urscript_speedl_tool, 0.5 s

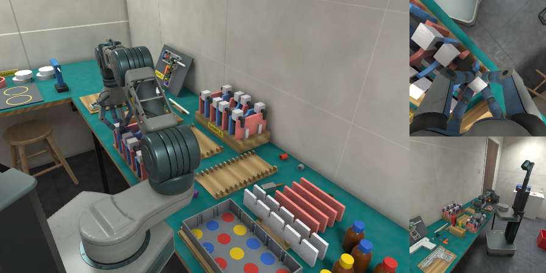R -324 577 1015, 2 100 -3, -55 4 83, 30, tips 0 -25 157, 25 0 157, 0 24 157, -24 0 157. Base. Camera 699, 0 53 85, 100 -1 0

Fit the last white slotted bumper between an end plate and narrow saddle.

speedl(in_tool([0.000, 0.000, 0.000, 0.00, 0.00, 0.00]), a=5)
rq_move(158)
set_thumb([0.000, -0.032, 0.002])
set_index([0.034, 0.000, 0.002])
set_middle([0.000, 0.033, 0.001])
set_ring([-0.036, 0.000, 0.002])
set_base([0.000, 0.000, 0.000])
